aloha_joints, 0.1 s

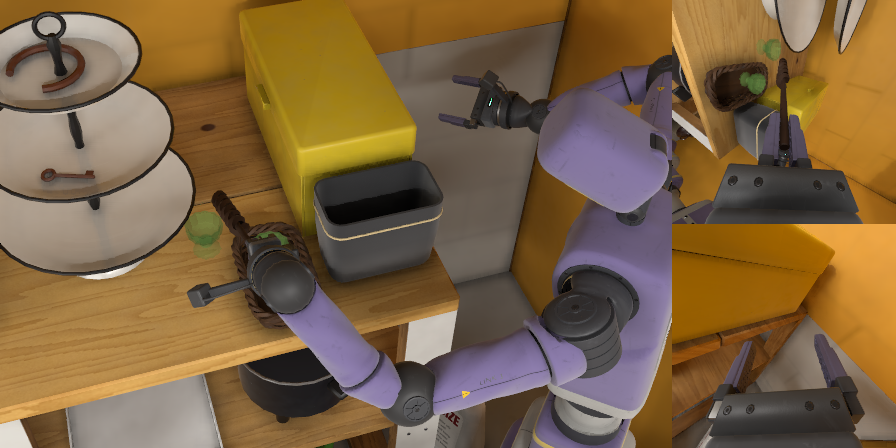R joints 6 99 -29 117 -33 -32 -84, 427 -351 128, 98 -5 -18, 5 -84 54, 68. L joints 74 45 -13 75 81 -90 -119, 486 253 263, 63 -57 -53, 37 -37 85, 10. Torso joints 375. Camera 3 955 1200, 31 -62 -72, -89 -46 1
[1.284, 0.788, -0.226, 1.303, 1.416, -1.574, -2.084, 0.14, 0.106, 1.735, -0.508, 2.039, -0.579, -0.564, -1.469, 1.00, 0.375]

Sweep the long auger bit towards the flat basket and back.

[1.267, 0.789, -0.211, 1.322, 1.419, -1.547, -2.074, 0.00, 0.106, 1.736, -0.509, 2.039, -0.580, -0.565, -1.467, 1.00, 0.376]
